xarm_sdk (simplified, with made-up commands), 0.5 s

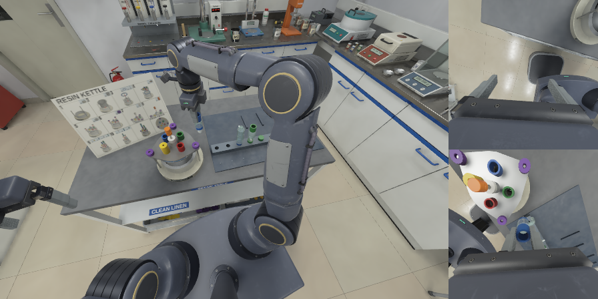R 488 -92 252, 0 0 -100, 83 -55 0, 27. L 271 340 286, 0 0 -100, 0 -100 0, 110. Base. Head -22 55. Camera 39 -26 659, 53 -22 -82, -37 -93 0
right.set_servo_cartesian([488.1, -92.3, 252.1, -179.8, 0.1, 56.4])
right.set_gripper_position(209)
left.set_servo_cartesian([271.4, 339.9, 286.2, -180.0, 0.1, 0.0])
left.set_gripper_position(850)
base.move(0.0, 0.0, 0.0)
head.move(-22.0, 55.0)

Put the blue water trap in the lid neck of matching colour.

right.set_servo_cartesian([510.5, 1.5, 317.1, -179.8, -0.3, 55.9])
right.set_gripper_position(3)
left.set_servo_cartesian([271.4, 340.2, 286.0, -180.0, 0.1, 0.0])
base.move(0.1, 0.2, 0.0)
